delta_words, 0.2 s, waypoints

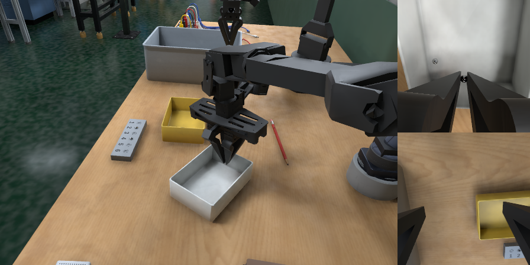R 77 230 699, 1 100 -1, -10 -1 -100, 66. L 65 378 436, 11 99 -1, -73 9 68, 5. Camera 427, 1 59 81, 100 -2 0

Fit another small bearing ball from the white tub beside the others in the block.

R right 0 tipaway 0 L left 31 up 22 away 5 tipnear 2 cw 14 tipleft 4 open 1
